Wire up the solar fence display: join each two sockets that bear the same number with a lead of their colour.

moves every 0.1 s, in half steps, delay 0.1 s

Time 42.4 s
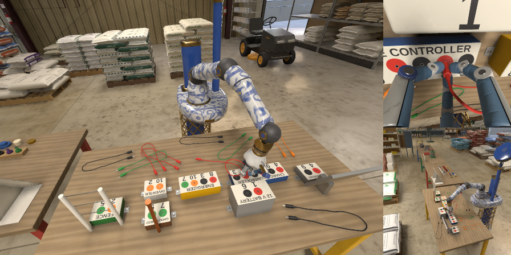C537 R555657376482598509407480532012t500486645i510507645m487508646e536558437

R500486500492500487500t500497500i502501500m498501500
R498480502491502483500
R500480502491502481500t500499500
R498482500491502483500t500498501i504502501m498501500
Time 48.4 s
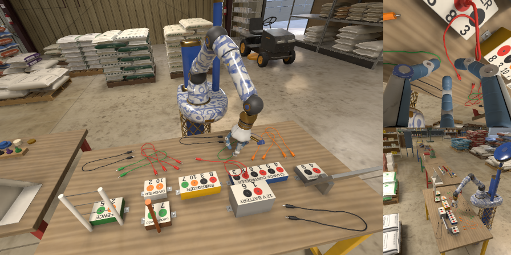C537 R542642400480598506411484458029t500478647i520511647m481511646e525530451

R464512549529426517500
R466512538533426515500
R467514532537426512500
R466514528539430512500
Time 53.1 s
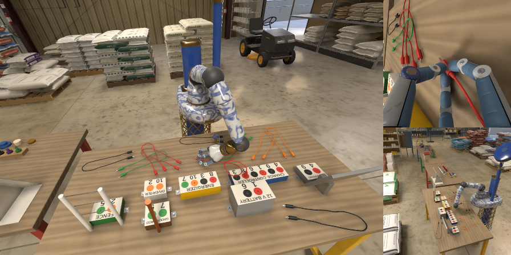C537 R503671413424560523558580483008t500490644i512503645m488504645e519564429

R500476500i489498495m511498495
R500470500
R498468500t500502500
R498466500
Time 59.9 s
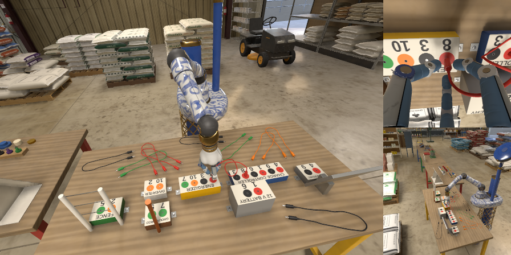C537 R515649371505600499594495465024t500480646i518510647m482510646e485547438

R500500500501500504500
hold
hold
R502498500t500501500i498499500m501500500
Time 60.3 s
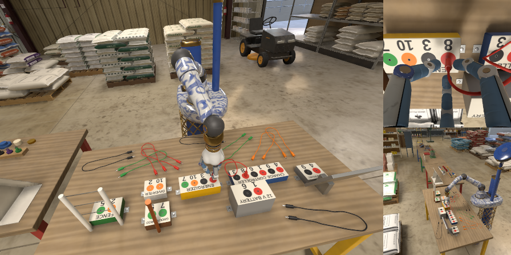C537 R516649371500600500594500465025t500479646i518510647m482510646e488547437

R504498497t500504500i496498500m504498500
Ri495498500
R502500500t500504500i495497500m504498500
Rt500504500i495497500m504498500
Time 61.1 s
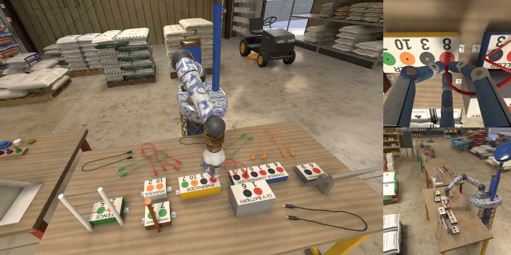C537 R516649371500600500594500465008t500487646i509505647m489506647e488548437

R500520502t500503499i495497498m505498498
R500526500t500507496i490495495m510495495
R498528500i490494494
R498522500t500507497i490495495
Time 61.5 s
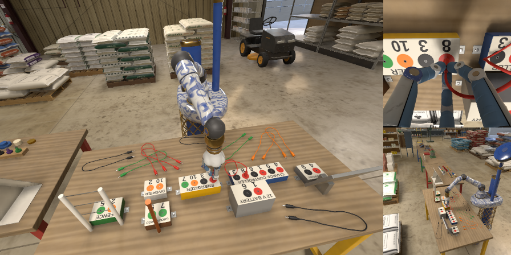C537 R517651370500600500594500465004t500489647i507504647m491505647e488549436

R498520500
R498508500
R496494501
R498494500
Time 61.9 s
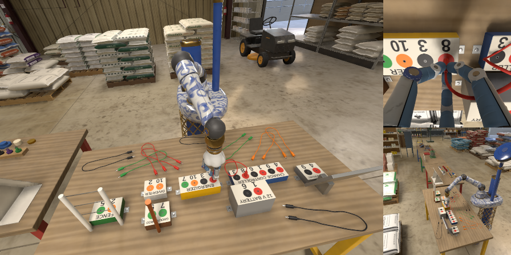C537 R517651371500600500594500465003t500489647i507504647m491505647e488549436

R498496500
Rt500507497i490494494m510494495
Rt500508496i488493493m511493494
hold
Rt500503497i494496495m506496495
Rt500495499i505502498m496502498
Rt500489500i512507499m490506499
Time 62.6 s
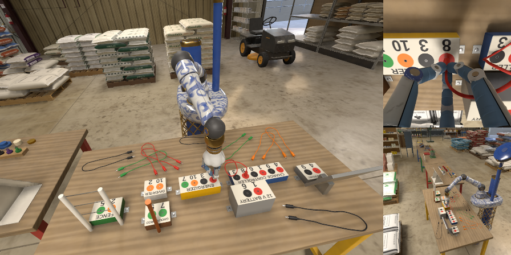C537 R516651371500600500594500465002t500490647i506504647m492505647e488549436

Rt500488501i513507500m489506500
R500498500t500492501
Rt500497500i504503501m496502501
hold
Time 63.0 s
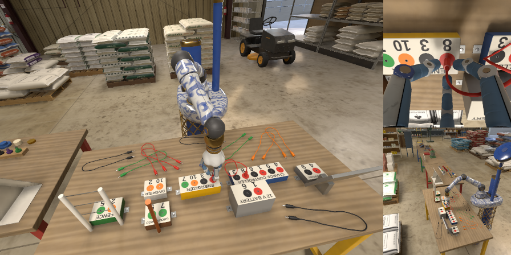C537 R516650370500600500594500465027t500478647i518510646m482511646e488548436

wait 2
R500498500
R500490500i500499500
R500480500
R500464502
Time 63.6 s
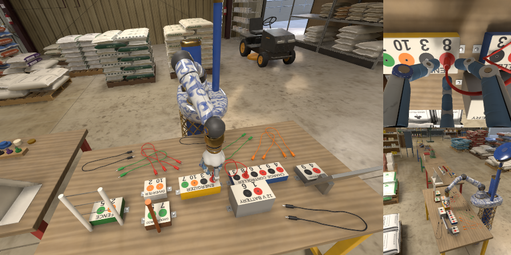C537 R516650370500600500594500465029t500478647i519511647m480511647e488548436

R503452504500502498500
R511450514503510495500
R519458527507520493500
R535478549512536490500
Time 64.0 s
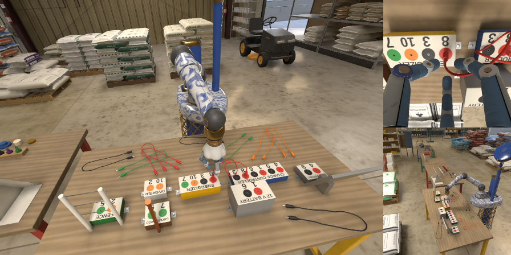C537 R517640372502600501593499462029t500478647i519511647m480511647e487543440

R551496571520552486500
R563508585526562483500
R569516594530568485500
R571520595534568486500
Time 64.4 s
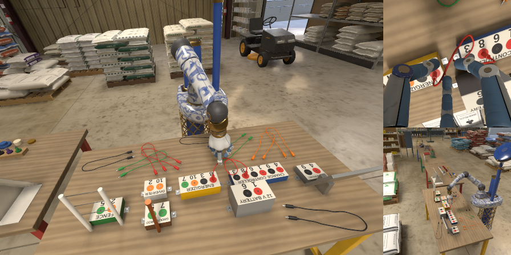C537 R528638386513599511573498432029t500478647i519511647m480511647e488537444

R571520597536566488500
R572522599539564491500e498496502
R569522598539562493500e500502498
R569520596542558495500
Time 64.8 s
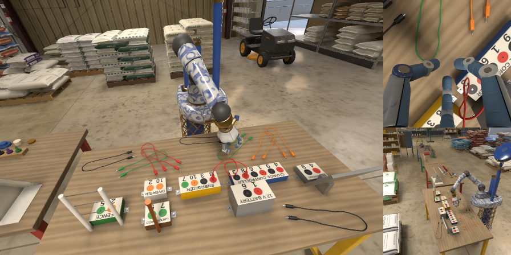C537 R543643407529592525533515407029t500478647i519511647m480511647e489534446

R571520597546558496500
R571520597549556500500
R571522597549552502500
R571522597547548502500
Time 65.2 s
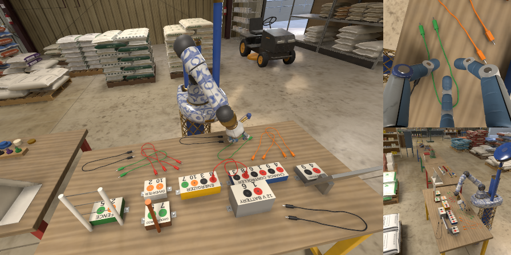C537 R558647428543582537492545411029t500478647i519511647m480511647e492536444

R572520599545544502500
R571520597541536503500
R571520595537530504500
R568518590533524504500
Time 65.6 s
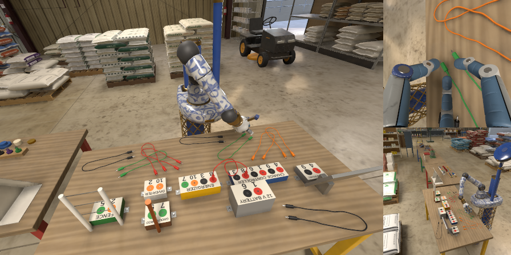C537 R574651449555570546465569436029t500478647i519511647m480511647e495541439

R560516581527520504500
R545512561521514503500
R527508540512510500500
R514504520506504499500
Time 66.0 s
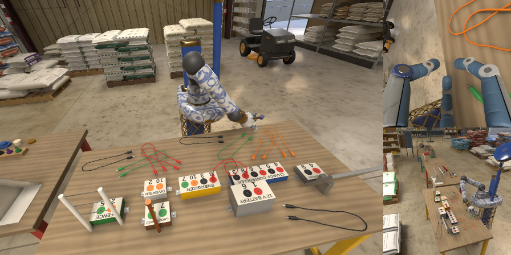C537 R586654466559562551455579458029t500478647i519511647m480511647e500550434

R505500507502502500500
hold
hold
hold
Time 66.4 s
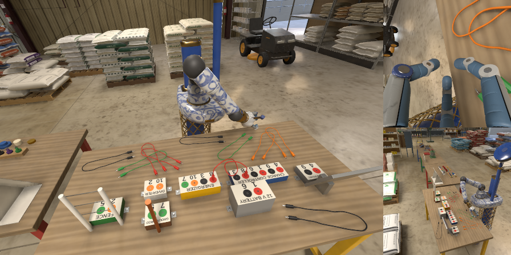C537 R588655469561561551454580461029t500478647i519511647m480511647e500552433

B506496500
B515490500
R497500496 B525483500
B531479499
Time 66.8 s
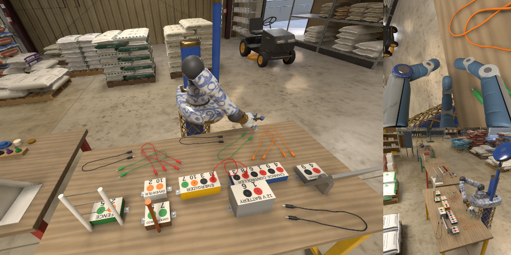C537 R586655465561561551454579461029t500478647i519511647m480511647e498552429

B534477499
B532478499
R500500500 B528481500
B519487500
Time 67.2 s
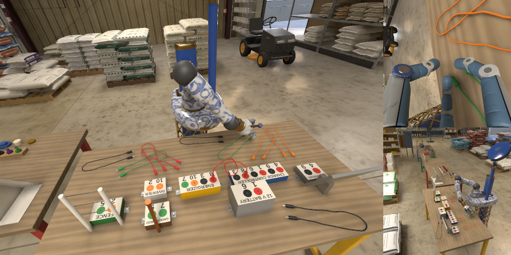C537 R578655449561561551454580461029t500478647i519511647m480511647e491552414

B509494500
hold
hold
hold
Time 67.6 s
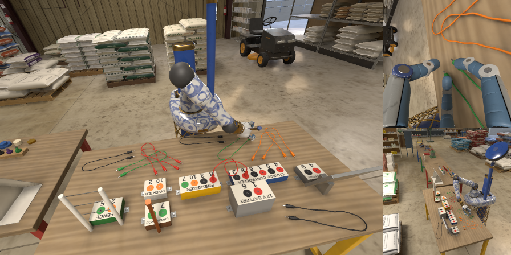C537 R577655445561561551454580461029t500478647i519511647m480511647e488552409

hold
R500510502
R502522502
R502530502
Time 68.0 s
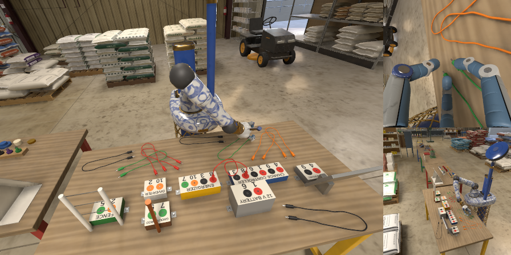C537 R577657445561561551454580461029t500478647i519511647m480511647e488553409

R503534504502498500500
R503528504
R502520500
hold
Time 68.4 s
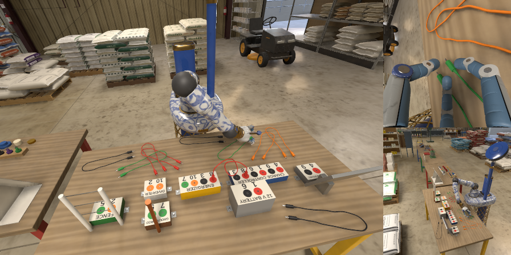C537 R577663446560560552454580461029t500478647i519511647m480511647e490560406

hold
hold
R502510514498500500500
R504520526498498500500
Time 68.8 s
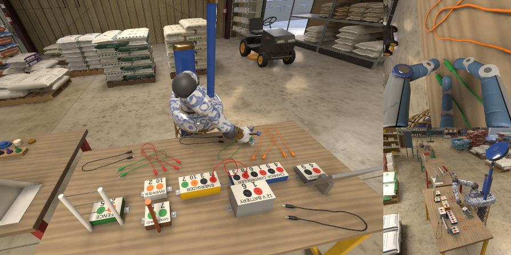C537 R577664446560560552454580461029t500478647i519511647m480511647e490561405

R507524527
R506526521500498498500
R506524513
R505520505
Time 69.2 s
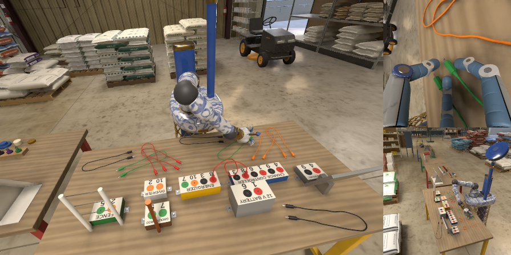C537 R579669451560560553455580460029t500478647i519511647m480511647e491568403

hold
R500506500i500502500
Ri500504500m500504501
Rm500506501
Rt500503500i497503501m502504501
Rt500508500i492500501m507500501
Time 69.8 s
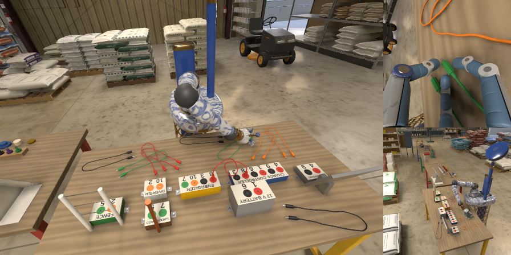C537 R579671452560560553455580460026t500478647i519507646m481507645e491570403

R502506500t500505500i496502501m503502501
Rt500504498i494500498m506500498
R500506500t500507497i490498496m510498496
Rt500508496i489497495m511497495
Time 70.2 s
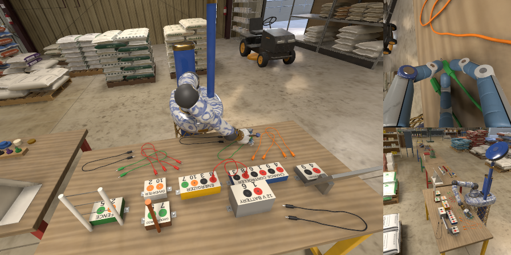C537 R579671452560560553455580460015t500484646i514505646m486505645e492571402

hold
Rt500503499
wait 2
Rm510499496
R500492500
R500484500
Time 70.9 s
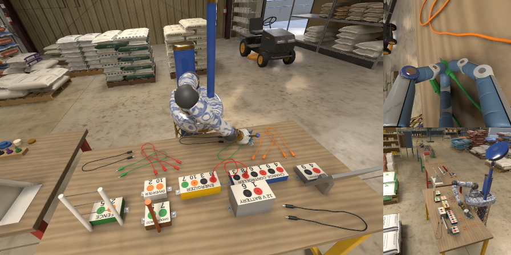C537 R579672452560560553455580460008t500489644i513503644m488503644e491571402

R500476500
R500470500i490498496
R500466500
R500468500
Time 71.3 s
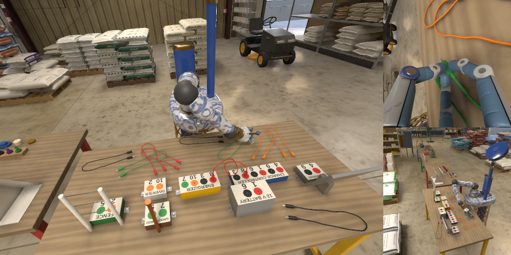C537 R579667452560560553455580460008t500490644i513504645m488504644e491567403

R500478500t500501500
hold
hold
Ri489499495
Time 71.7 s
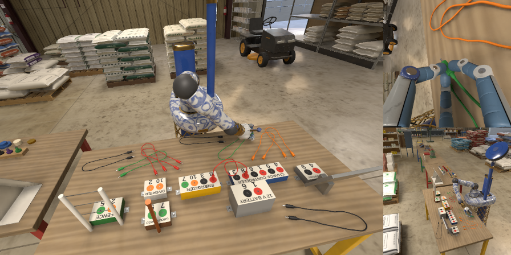C537 R579663452560560552455580460008t500490644i513504645m488504644e491562405

hold
R498492498500500502500
R493480495498500502500m511498495
R481468483495500507500
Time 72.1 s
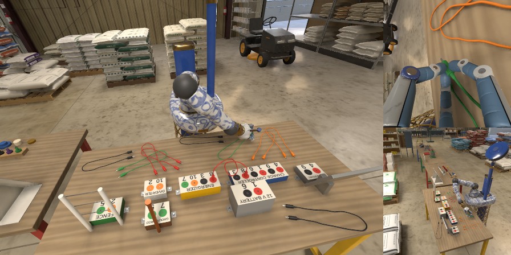C537 R579662451560560553455580460008t500490644i512504645m488504645e491561405

R464458468490500514500
R445452449486500523500
R430452433483502529500
R421452426481502532500
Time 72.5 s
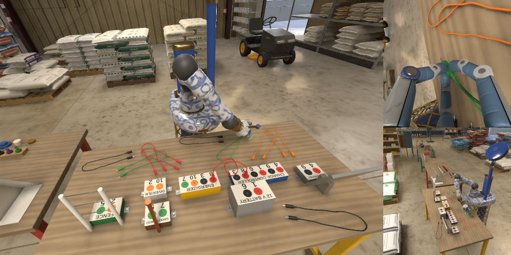C537 R571654444554569548447572455008t500490644i512504645m488504645e492542414

R418454421479502532500m511499495
R417460419479502532500
R417468417479502534500
R413480415477502534500
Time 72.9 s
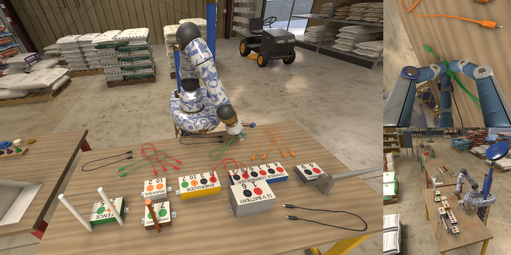C537 R554644427538586535433551447008t500490644i512504645m488504645e496522433

R412488413477502534500
R412496413477502532500
R412500412477502532500
R410500412475502533500t500499500m512498495
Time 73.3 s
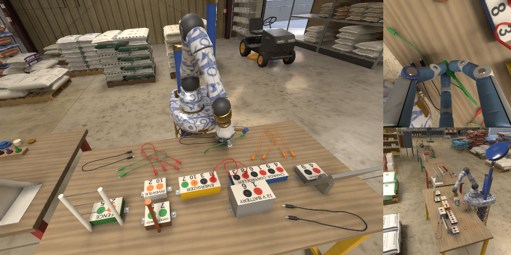C537 R535641408517596520423526442008t500490644i512504645m488504645e500517441

R412500412475502533500
R412502413475504533500m512499495
R410502414475504533500t500502499i491498496m509498496
R410502412475502533500e519516481
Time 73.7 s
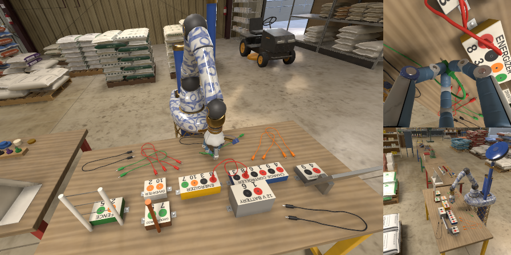C537 R516642389496600503419498442008t500489644i512504645m488504645e503518440

R410502412475502533500
R412500412477502530500
R412498413478502526500
R410494412480502524500m510498496
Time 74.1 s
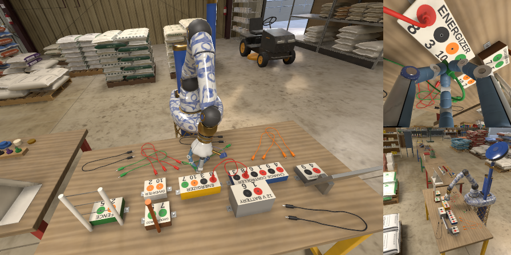C537 R496641370474596487421471446008t500490644i512504645m488504645e507523435

R410492412481502521500
R410490412483502519500
R413492415485500517500
R422500426488500514500
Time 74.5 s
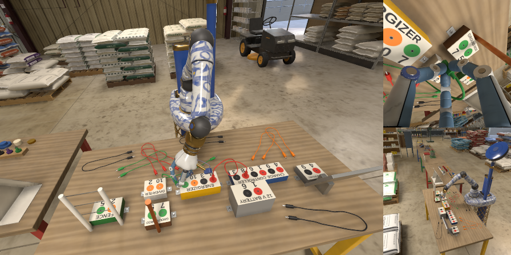C537 R477639351460589476425454453008t500490644i512504645m488504645e507529427

R439510439490500512500
R459526460491500510500m510499495
R478540479
R492546491
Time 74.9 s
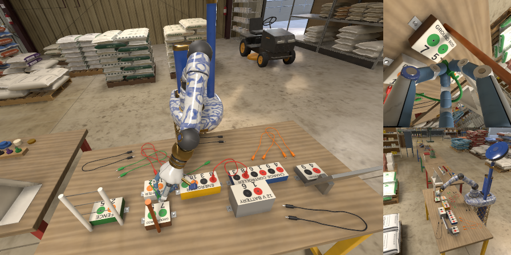C537 R464641338453583470429445457008t500490644i513504645m488504645e506538419

R497544496
R500534500
R500522502
hold
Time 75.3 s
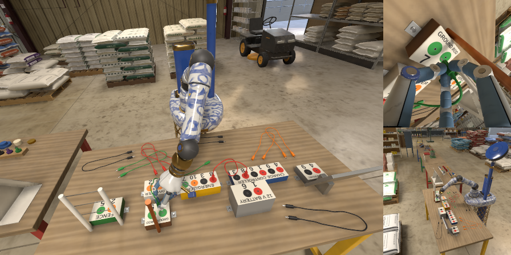C537 R463650337453583469430444457008t500491644i513504645m488503645e508544415

hold
hold
R502506498500500502500
R506510497502500502500
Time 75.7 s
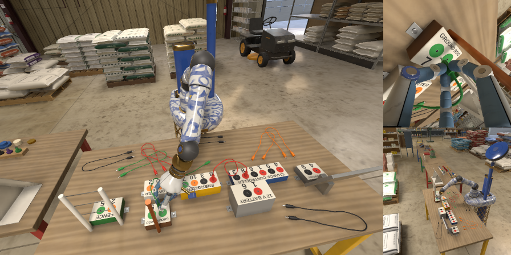C537 R463651337453582469430443457008t500491644i513504645m488503645e508545415

R510512496504500501500
R508510497504500501500
R506510497
R502510500i490498496e497506496
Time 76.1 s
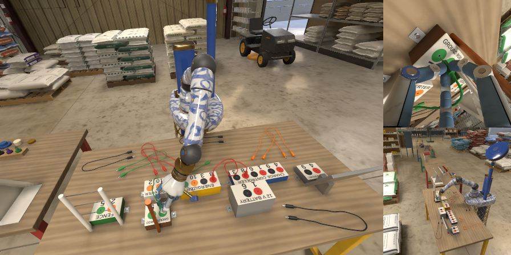C537 R464654336451583471430444455008t500491644i513504645m488503645e509547413

R500510500m511500496e495504497
R500510500
R500506500i490498495
hold
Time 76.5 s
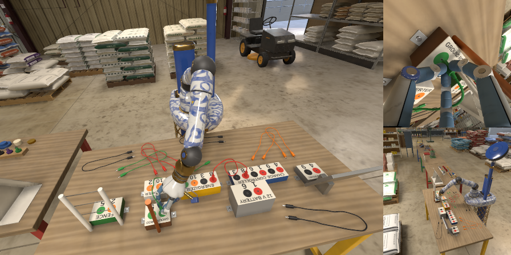C537 R465656336451583471430444455008t500491643i513505645m488505645e508549412

Rm511498495
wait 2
R500504500
R500506500
Ri489498495
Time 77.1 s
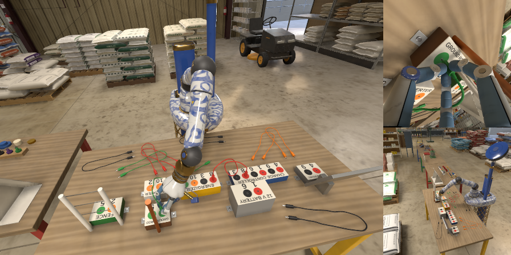C537 R465656336451583471430444456008t500491643i513505645m488505645e509549412

Rt500499500
hold
hold
Ri495499498m506499498
Rt500501500i499500500m501500500
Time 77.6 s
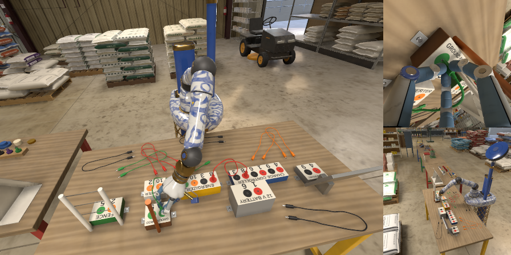C537 R465656336451583471430444456008t500490643i513505645m488504645e509549412

Rt500499500i501500500m499501500
Rt500498500i501501500m499501500
Rt500497500i502501499m498501499
Rt500497501i502502500m498501500
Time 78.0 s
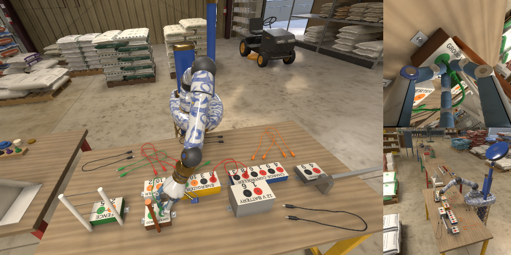C537 R465656336451583471430444455011t500490643i514505645m486505646e509549412

Rt500497500i502502500m497502500
Rt500497501
Rt500495502i501502501m498503501
Rt500495502i501502501
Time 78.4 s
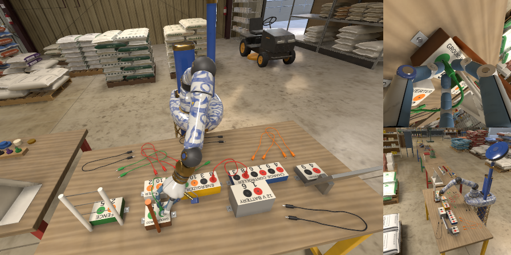C537 R465656336451583471430444455017t500486644i516507645m484507645e509549412

R498496500505494495500t500495502i501502501m499503501
R498492498516488485500i501502501
R495486497522480476500
R493484495527474469500
